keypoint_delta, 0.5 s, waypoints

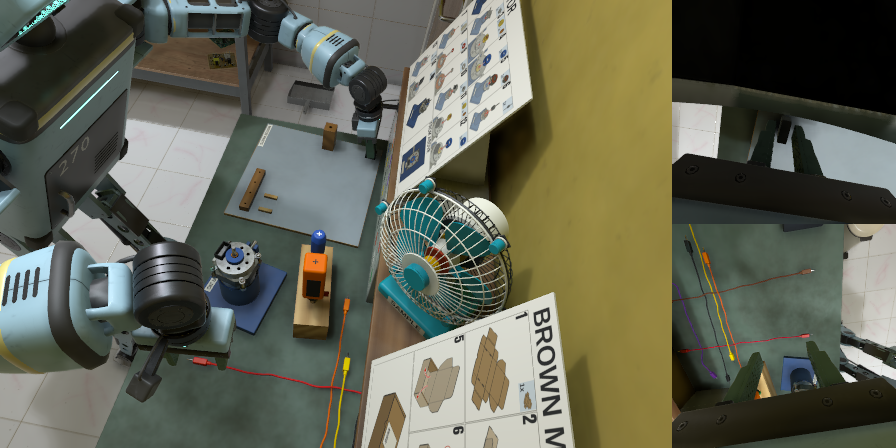R -134 653 232, 0 100 -1, -100 0 7, 58. L 180 904 916, 19 98 -4, -21 0 -98, 22. Base. Camera 943, 7 81 59, 100 -9 0

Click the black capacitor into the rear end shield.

R500500500 L500501500503500516496500485
